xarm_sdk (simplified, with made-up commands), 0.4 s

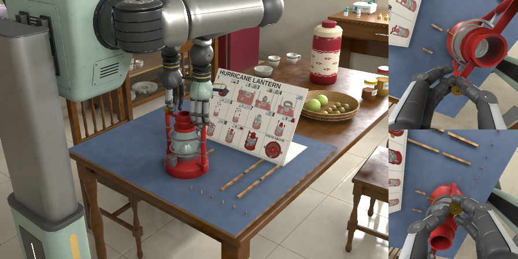R 458 -88 235, -1 0 -100, -92 -39 1, 19, tips 0 -15 145, 23 6 148, 0 22 152, -23 8 146. L 482 72 235, 1 0 -100, -92 -39 -1, 0, tips 0 12 146, 23 -8 146, 0 -2 149, -23 -8 148. Base. Camera -574 -951 863, 68 59 -44, 65 -76 -3
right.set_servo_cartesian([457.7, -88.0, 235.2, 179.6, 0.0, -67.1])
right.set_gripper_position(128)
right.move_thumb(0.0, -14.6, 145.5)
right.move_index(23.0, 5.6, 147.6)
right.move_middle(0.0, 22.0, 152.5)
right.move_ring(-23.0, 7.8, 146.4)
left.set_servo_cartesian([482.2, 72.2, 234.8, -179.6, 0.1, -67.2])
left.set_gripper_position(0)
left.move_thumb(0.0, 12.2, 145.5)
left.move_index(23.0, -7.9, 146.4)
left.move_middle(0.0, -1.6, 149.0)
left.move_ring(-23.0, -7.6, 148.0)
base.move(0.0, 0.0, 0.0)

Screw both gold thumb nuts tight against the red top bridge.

right.set_servo_cartesian([458.4, -87.6, 234.9, 179.9, 0.1, -67.2])
right.set_gripper_position(126)
right.move_thumb(0.0, -14.2, 146.0)
right.move_index(23.0, 6.3, 148.0)
right.move_middle(0.0, 23.7, 152.2)
right.move_ring(-23.0, 7.7, 146.4)
left.set_servo_cartesian([481.5, 71.5, 234.9, -179.7, 0.1, -67.1])
left.set_gripper_position(94)
left.move_thumb(0.0, 17.9, 144.3)
left.move_index(23.0, -16.6, 146.4)
left.move_middle(0.0, -16.4, 146.5)
left.move_ring(-23.0, -18.7, 145.3)
base.move(0.2, -0.1, 0.0)
